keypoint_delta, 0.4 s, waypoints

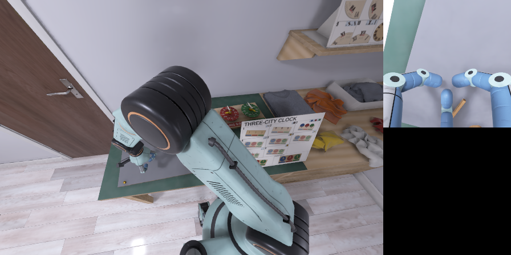R -236 662 227, 1 100 0, -9 0 100, 18, tips 0 -17 132, 14 8 132, -15 8 132. Base. Head -7 56. Camera 733, 0 83 56, 100 0 0

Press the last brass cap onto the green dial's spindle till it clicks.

R381523414506500506488499493t500500500i499499500m501500500 B500500500
